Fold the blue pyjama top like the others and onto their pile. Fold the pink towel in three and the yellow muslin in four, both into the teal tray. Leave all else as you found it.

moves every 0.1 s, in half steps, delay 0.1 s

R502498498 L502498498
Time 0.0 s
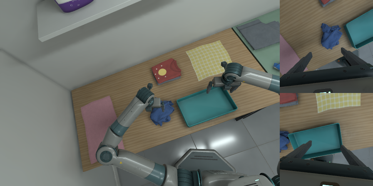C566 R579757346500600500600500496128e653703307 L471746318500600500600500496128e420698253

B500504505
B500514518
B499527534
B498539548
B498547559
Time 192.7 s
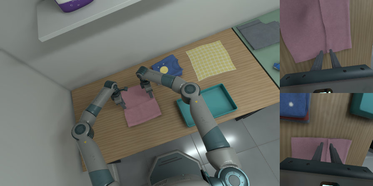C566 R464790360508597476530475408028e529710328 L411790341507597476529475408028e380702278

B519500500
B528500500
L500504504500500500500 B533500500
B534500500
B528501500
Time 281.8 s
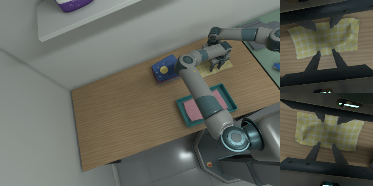C566 R583796434503600492405500469052e653708397 L591797408500600499595500530052e524698365

hold
hold
L500498498
R500506498500502500500 L500504498
R500518498 L498518500
R500526498 L498526500
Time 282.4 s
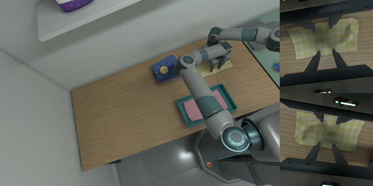C566 R583797434502600492405500470052e652709397 L591798409500600500595500530052e525699365

R500524498 L500526500
R500520498 L500518498
R502516496 L502514498
R502510496 L500510498
L500506498
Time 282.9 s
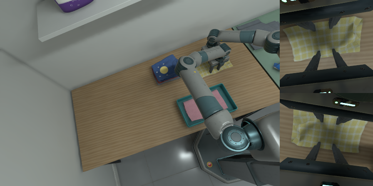C566 R583802434503600492405500470052e651712396 L591802409500600500595500530052e525702365

R502502498
R502502498500500500496 L500504498500500500496
hold
hold
hold
R500502498500500500497 L500504498500500500497
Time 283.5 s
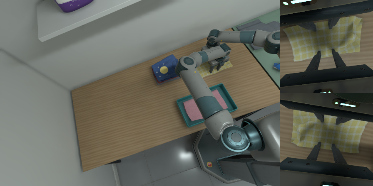C566 R583802434502600492405500470048e651712396 L591802409500600500595500530048e525702365

hold
hold
hold
R502502498500500500496 L500504498500500500496
hold
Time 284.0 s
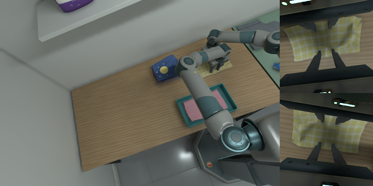C566 R583802434502600492405500470041e651712396 L591802409500600499595500530042e526702365

hold
hold
R502502498500500500496 L500504498500500500496
hold
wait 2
R502502498500500500497 L500504498500500500496
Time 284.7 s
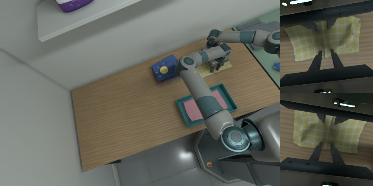C566 R583802434502600492405500470038e651712396 L591802409500600499595500530038e526702365

hold
hold
hold
R502502498500500500496 L500504498500500500497
hold
hold
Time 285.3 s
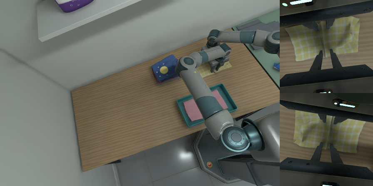C566 R583802434502600492405500470031e651712396 L591802409500600499595500530031e526702365

hold
R500502498500500500496 L500504498500500500496
hold
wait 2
R500502498500500500496 L500504498502500500496
hold
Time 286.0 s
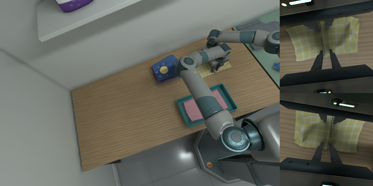C566 R583802434503600493405500470024e651712396 L591802409500600499595500530024e526702365

hold
hold
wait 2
R502502496500500500495 L500504498500500500495
hold
hold
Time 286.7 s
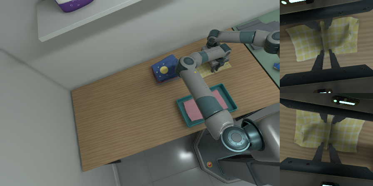C566 R583802434503600493405500470019e651712396 L591802409500600500595500530019e525702365

hold
hold
R500502498498500500496 L500504498500500500496
hold
hold
hold
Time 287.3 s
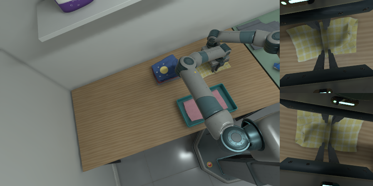C566 R583802434503600492405500470015e651712396 L591802409500600500595500530015e525702365

hold
R502502498500500500496 L500504498500500500496
hold
R502502498500500500494 L500504498500500500494
R502502498500500500494 L500504498500500500494
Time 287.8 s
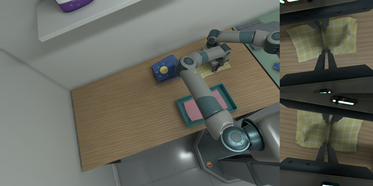C566 R583802434503600492405500470005e651712396 L591802409500600500595500530003e526702365

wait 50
R502500498 L500502498
R502492498 L500494498
R502482498 L500484498
R502470498 L500472498
R502458498 L500458498
R502444496 L500446496
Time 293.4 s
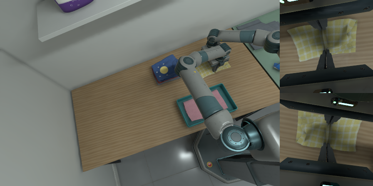C566 R583799434503600492405500470004e652709397 L591800409500600500595500530003e525700365

R502434496 L500434496e498460502
R500420496 L500420496e494450500
R502410496 L502410494
R502402494 L502404494
R502402494 L502404494
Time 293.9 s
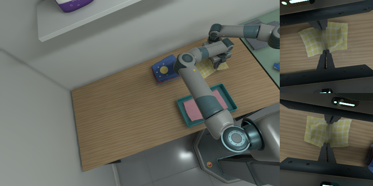C566 R583785434503600492405500470003e655700398 L591785409500600500595500530003e523690364

R502406492 L502408492
R502412492 L502412492e500446496
R504416492 L502416492e498448494
R504418492 L502418492
R504422490 L504420490
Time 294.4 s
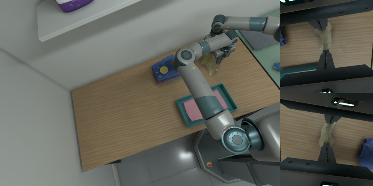C566 R583767433503600492405500470003e657690399 L591768408500600500595500530003e521679363

R504422488 L504422488
R504424486 L504424488
R504428486 L504428488
R504450490 L502448490
R502470494500500500495
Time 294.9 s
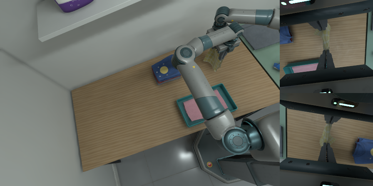C566 R584753431503600492405500470002e659682399 L592753406500600500595500530003e520671361

hold
hold
hold
hold
hold
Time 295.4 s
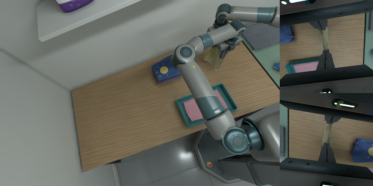C566 R584750431503600492405500470002e659682399 L592751406500600500595500530003e520671361

hold
hold
hold
hold
hold
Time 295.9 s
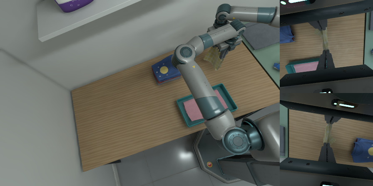C566 R584750431503600492405500470002e659681399 L592751406500600500595500530003e520671361

hold
hold
hold
hold
hold
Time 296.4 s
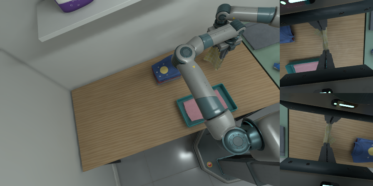C566 R584750431503600492405500470002e659682399 L592751406500600500595500530003e520671361

hold
hold
hold
hold
hold
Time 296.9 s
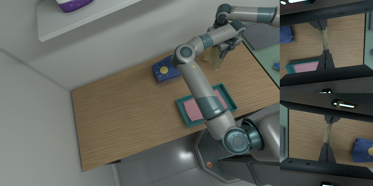C566 R584750431503600492405500470002e659682399 L592751406500600500595500530003e520671361

hold
hold
B499500500
B491502500
B478507500
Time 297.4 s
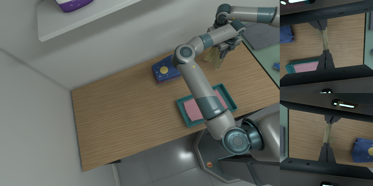C566 R584751430503600492405500470002e659681398 L592751405500600500595500530003e520671359

B463511500
B453513500
B450514500
B453514500
L500504506 B462511500
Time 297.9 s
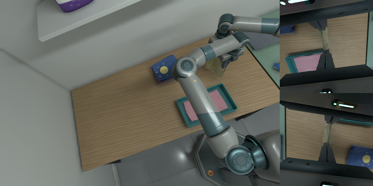C566 R583749406503600493405500470002e659681373 L591750381500600500595500530003e519670335

B476507500
R502506508 B491502500
hold
hold
hold
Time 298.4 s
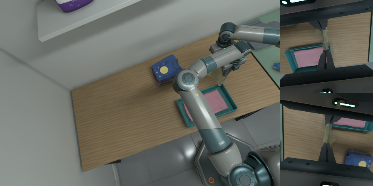C566 R583751399503600492405500470002e658682366 L591751374500600500595500530003e520671329

hold
hold
hold
hold
hold
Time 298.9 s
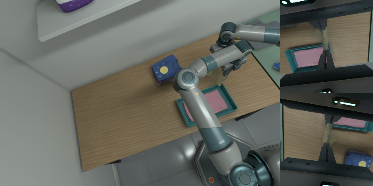C566 R583750398503600492405500470002e658682366 L591750373500600500595500530003e519671328

hold
hold
hold
hold
hold
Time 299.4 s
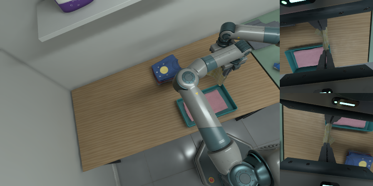C566 R583751398503600492405500470002e658682366 L591751373500600500595500530003e520671328

hold
hold
hold
hold
hold
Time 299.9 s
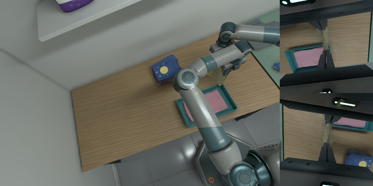C566 R583751398503600492405500470002e658682366 L591751373500600500595500530003e520671328

hold
hold
hold
hold
hold
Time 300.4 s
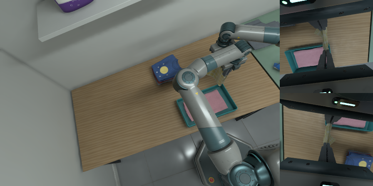C566 R583751398503600492405500470002e658682366 L591751373500600500595500530003e520671328

hold
R481496473 L481498473
R461496449 L461496449
R446494428 L446494428
R438494420 L440494420
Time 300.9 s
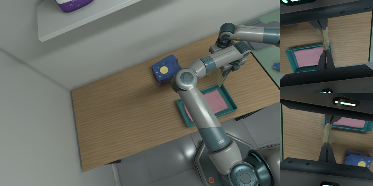C566 R580751394503600492405500470002e656681366 L588751369500600500595500530003e513670325

R440494420 L440494420
R442496422 L442496422500498500500
R444496424500498500500 L444496426e435490452
R444496426 L444496426e439492452
R446496426 L446496426
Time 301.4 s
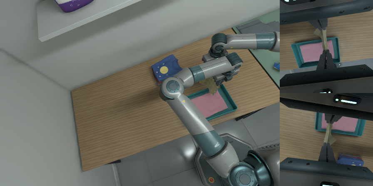C566 R567750379503600492405501470002e647680364 L576750354500600501595499531003e499668316

R448496429 L448498429
R448498431 L448498429
R448500431498500502500 L448500431
R450500429 L448500429
R450500427 L450500429
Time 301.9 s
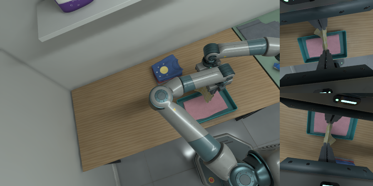C566 R556750365503600492405500469002e638680360 L564750340501600501595499531003e487668305

R450500429 L450500429
R452500431 L452502431
R454502435 L454502435e454504441
R458504441 L458504441
R461504449 L463504449
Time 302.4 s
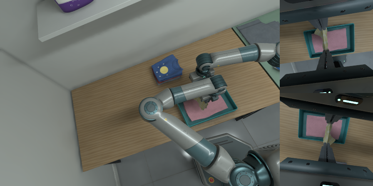C566 R546750352503600492405500469002e629680356 L554750327501600501595499531003e476669293

R467506457 L467506457
R473510467 L471510467
R475518473 L475518473
R479528479 L479528477
R481536481 L481536481
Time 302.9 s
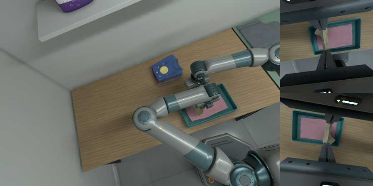C566 R539753344503600491405500469002e622682352 L547753320500600501595499531003e471672285

R486540486 L486540486
R492542490 L490542490
R500540494502500502500 L498540494500500502500
R506536498500500504500 L508538496498500504500
R516534500500500506500 L516534502498500506500
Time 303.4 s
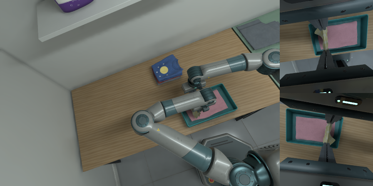C566 R537761342502600492405500469002e620687352 L544761317500600500595500531003e469678284

R522532505498500506500 L524532505498500508500
R534532509498500510500 L532532509498500510500e540508563
R540532511496500512500 L542532511498500512500
R552534513496500514500 L550534515496500514500
R558534516494500514500 L558534516496500514500
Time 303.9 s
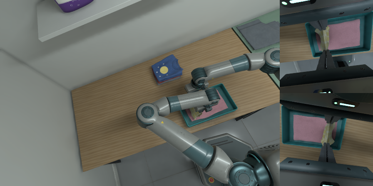C566 R542768344497599490405494469002e630692357 L550768319494600498595506531003e478680298

R558536516494500514500 L558536516496500514500
R558538518494500514500 L558538516496500514500
R556540516494500514500 L556540516498500514500
R554542516496502514500 L554542516498500514500
R554544516496502514500 L554544516496500514500
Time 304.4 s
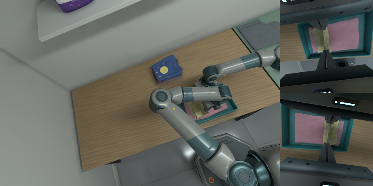C566 R552776348487598486406484470002e647699364 L561776322484599495594517531003e494684315

R554544516496502514500 L554544516496500514500
R556546516496500514500 L556546516496500514500e592532563
R554548516496500516500 L554548516496500514500
R552548513496500516500 L552548513496500514500
R548546513496500516500 L548546513496500514500
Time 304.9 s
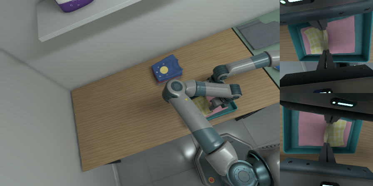C566 R563785351477596484408474471002e664707367 L571786326474596491592527530003e512691327

R540540511496500514500 L540540511498500512500
R532534509496502512500 L532534509498500512500
R524528505496502510500 L524528507498500510500
R518522503498500508500 L518522503498500508500
R512514502498500506500 L512514500
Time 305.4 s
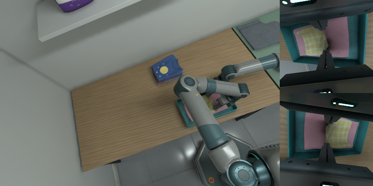C566 R570793353469593481411465473002e675715366 L578793328466593489589536529003e524697332

L506506500
R502502500
hold
hold
hold
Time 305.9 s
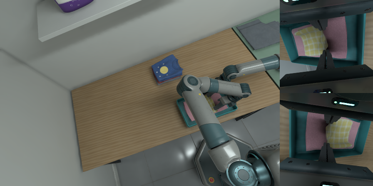C566 R571795354467592480411463473002e676716366 L579795329465593489588537529004e526697333

hold
hold
R500500498
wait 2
R504498500502500496510 L504498500502500496508
R510496502504500490522 L510496500502500492520
R512494502506500486500 L514494502504500488500
R516492502506500484500 L516494502504500486500
R522494505506500484500 L522496505506500484500
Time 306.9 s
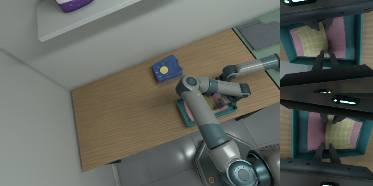C566 R572794354473595482409469472024e674713367 L581794329470595490590532530024e523697332

R530496507507498482500 L530496509507500482500
R536498509507498480500 L536498511507500480500
R538494511507498478503 L538496511507500478503
R532474511509500474500 L532476509509500474500e458490483
R524450507509500470500 L524450505511500470500
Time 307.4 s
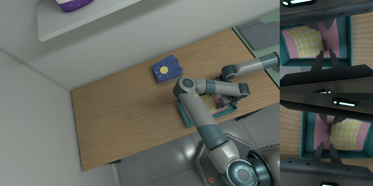C566 R579793356486598486406482470027e671708367 L587793331483598494594518531027e519698330

R512434502509498474500 L512434500509500472500
R502430496507498478500e450438499 L502430498507500478500
R496430496507498482500e456440499 L496432496506500484500
R494434496504500486500 L494436496504500488500
R496454496 L496454496502500492500
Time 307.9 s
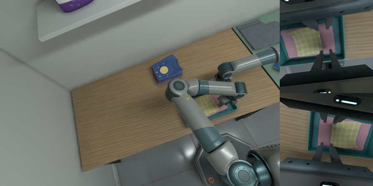C566 R579781356501600491405498469027e662696367 L588781331498600500595502531027e508691325

hold
hold
hold
hold
hold
